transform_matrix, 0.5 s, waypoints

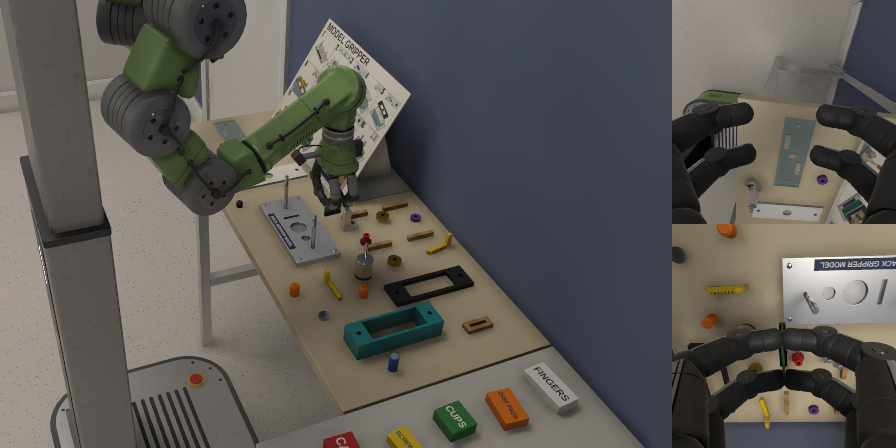R 367 -126 147, 1 -1 -100, 0 100 -1, 0, tips 18 -8 130, 18 6 129, -18 7 129, -18 -7 129. L 303 542 148, 0 0 -100, 99 12 0, 44, tips 18 30 131, 18 -30 131, -18 -30 131, -18 29 130. Base. Camera -224 -1238 1050, 38 70 -60, 90 -42 8
right matrix: -1.000 -0.003 0.007 0.367 -0.003 1.000 -0.008 -0.126 -0.007 -0.008 -1.000 0.147; gripper: 0.000; thumb: 0.018 -0.008 0.130; index: 0.018 0.006 0.129; middle: -0.018 0.007 0.129; ring: -0.018 -0.007 0.129
left matrix: -0.119 0.993 0.003 0.303 0.993 0.119 0.000 0.542 0.000 0.003 -1.000 0.148; gripper: 0.044; thumb: 0.018 0.030 0.131; index: 0.018 -0.030 0.131; middle: -0.018 -0.030 0.131; ring: -0.018 0.029 0.130
base: 0.000 0.000 0.000

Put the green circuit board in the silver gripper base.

right matrix: -1.000 0.013 0.001 0.348 0.013 1.000 0.003 -0.002 -0.001 0.003 -1.000 0.087; thumb: 0.018 -0.005 0.128; index: 0.018 0.000 0.125; middle: -0.018 -0.001 0.125; ring: -0.018 0.000 0.126
left matrix: -0.118 0.993 0.003 0.303 0.993 0.118 0.001 0.542 0.001 0.003 -1.000 0.148; thumb: 0.018 0.030 0.130; ring: -0.018 0.030 0.131
